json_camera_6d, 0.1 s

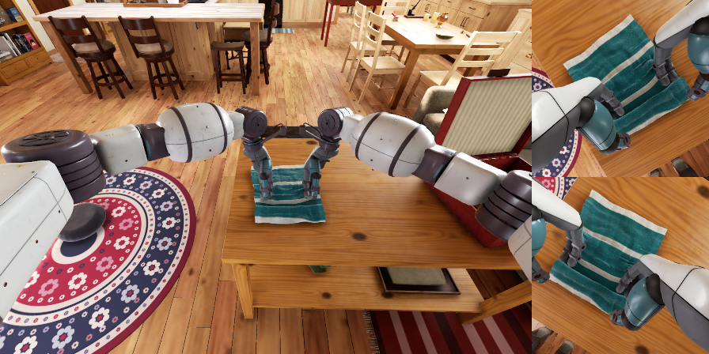R 158 56 781, -10 99 -6, -7 5 100, 41, tips 21 28 153, 30 89 155, 5 88 155. L 2 59 777, 9 99 -6, -8 -5 -100, 42, tips 21 -27 153, 30 -89 154, 5 -90 154. Base. Head 0 45. Camera 1449, 0 -71 -71
{"right": {"position": [0.158, 0.056, 0.781], "rotation": [-0.992, -0.108, -0.062, -0.068, 0.052, 0.996], "gripper": 0.041, "thumb": [0.021, 0.028, 0.153], "index": [0.030, 0.089, 0.155], "middle": [0.005, 0.088, 0.155]}, "left": {"position": [0.002, 0.059, 0.777], "rotation": [0.992, -0.097, -0.078, -0.083, -0.053, -0.995], "gripper": 0.042, "thumb": [0.021, -0.027, 0.153], "index": [0.030, -0.089, 0.154], "middle": [0.005, -0.090, 0.154]}, "base": [0.000, 0.000, 0.000], "head": [-0.002, 0.785]}

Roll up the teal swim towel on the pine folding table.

{"right": {"position": [0.157, 0.058, 0.774], "rotation": [-0.991, -0.100, -0.085, -0.080, -0.052, 0.995], "gripper": 0.059, "thumb": [0.021, 0.017, 0.153], "index": [0.030, 0.100, 0.155], "middle": [0.005, 0.099, 0.155]}, "left": {"position": [0.002, 0.059, 0.772], "rotation": [0.991, -0.087, -0.100, -0.095, 0.060, -0.994], "gripper": 0.062, "thumb": [0.021, -0.015, 0.153], "index": [0.030, -0.100, 0.154], "middle": [0.005, -0.101, 0.154]}, "base": [0.000, 0.000, 0.000], "head": [-0.002, 0.785]}
